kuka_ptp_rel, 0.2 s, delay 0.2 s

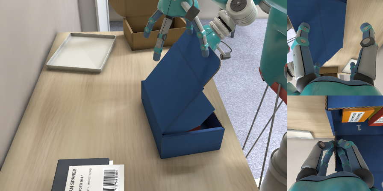R joints 107 52 -83 139 58 -96 71, 432 -132 134, 74 -5 -67, 53 66 53, 2, tips 0 -7 123, 8 0 123, 0 8 123, -7 0 123. L joints 127 21 -84 54 -59 98 104, 487 -29 252, 2 -1 -100, 73 68 1, 126, tips 0 77 121, 77 0 121, 0 -77 121, -76 0 121. Torso joints 307. Base. Camera 698 552 573, -18 -77 -61, -97 23 0

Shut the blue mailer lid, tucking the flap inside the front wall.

R: PTP_REL {A1 -0.18, A2 0.19, A3 -0.10, A4 0.32, A5 -0.76, A6 0.07, A7 0.22}
R: GRIP(10.4)
R: SET_thumb({thumb_x 0.0, thumb_y -3.2, thumb_z -0.3})
R: SET_index({index_x 3.4, index_y 0.0, index_z -0.3})
R: SET_middle({middle_x 0.0, middle_y 3.1, middle_z -0.6})
R: SET_ring({ring_x -3.4, ring_y 0.0, ring_z -0.4})
L: PTP_REL {A1 0.00, A2 0.20, A3 0.03, A4 0.53, A5 0.02, A6 -0.16, A7 0.30}
